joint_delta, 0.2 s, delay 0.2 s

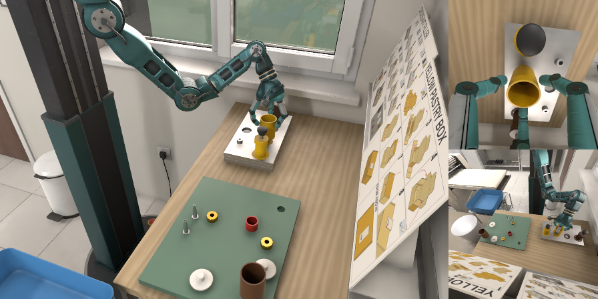R joints -42 31 93 -35 -99 -132, 475 276 136, 0 1 -100, -95 32 0, 64, tips 0 -40 152, 35 20 152, -35 20 152. Torso joints 740. Base. Camera 793 -720 810, -35 71 -61, 90 44 -1

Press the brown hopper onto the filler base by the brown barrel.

R504518525497466472504t500498501i502501501m499501501 B500500500
